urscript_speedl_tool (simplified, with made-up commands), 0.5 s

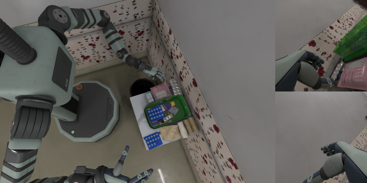R -2 538 -41, 67 -7 74, 72 -19 -67, 81, tips 13 -10 103, 18 89 104, 3 90 105, -11 90 102. L 123 890 389, 59 76 -27, -69 65 32, 43, tips 13 -11 104, 17 -67 105, 3 -67 105, -11 -67 102. Camera 1495, -1 94 33, 100 1 0

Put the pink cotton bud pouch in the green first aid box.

right: speedl(in_tool([0.000, 0.000, 0.000, 0.00, 0.00, 0.00]), a=5)
right: rq_move(0)
right: set_thumb([0.000, 0.000, 0.000])
right: set_index([0.000, 0.000, 0.000])
right: set_middle([0.000, 0.000, 0.000])
right: set_ring([0.000, 0.000, 0.000])
left: speedl(in_tool([-0.001, 0.027, 0.038, 0.29, 0.12, 0.27]), a=5)
left: rq_move(120)
left: set_thumb([0.000, 0.000, 0.000])
left: set_index([0.000, 0.000, 0.000])
left: set_middle([0.000, 0.000, 0.000])
left: set_ring([0.000, 0.000, 0.000])
